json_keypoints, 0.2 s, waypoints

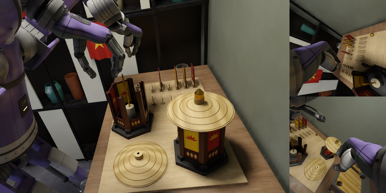R 388 -139 374, 0 0 -100, 98 18 0, 34, tips 15 22 124, 21 72 125, 4 71 125, -12 72 122. L 427 153 299, -21 23 -95, -67 -74 -3, 0, tips 15 -37 124, 17 -54 125, 6 -44 71, -10 -40 63. Base. Camera 513 -567 564, -8 84 -54, 99 0 -15
{"right": {"points": [388.1, -139.4, 494.3, 361.2, -144.2, 374.3, 414.7, -134.7, 374.2], "thumb": [14.6, 22.3, 123.9], "index": [20.9, 71.8, 125.2], "middle": [4.1, 71.5, 124.9], "ring": [-12.4, 72.3, 121.7]}, "left": {"points": [452.9, 124.6, 412.5, 420.7, 145.3, 298.3, 434.2, 160.1, 298.9], "thumb": [15.0, -37.3, 123.9], "index": [16.5, -53.8, 125.0], "middle": [6.4, -43.7, 70.8], "ring": [-9.9, -40.5, 62.9]}, "base": [0.0, 0.0, 0.000]}

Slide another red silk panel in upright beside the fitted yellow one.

{"right": {"points": [387.6, -138.7, 494.0, 361.4, -143.8, 374.0, 414.2, -133.7, 374.1], "thumb": [14.6, 22.0, 123.9], "middle": [4.1, 71.8, 124.7], "ring": [-12.4, 72.0, 121.7]}, "left": {"points": [479.6, 183.9, 360.1, 448.8, 212.4, 246.9, 472.1, 226.4, 247.3], "thumb": [15.0, -31.0, 123.8], "index": [15.6, -62.7, 125.1], "middle": [6.4, -43.8, 73.1], "ring": [-10.0, -40.4, 65.2]}, "base": [-0.2, 0.0, 0.000]}
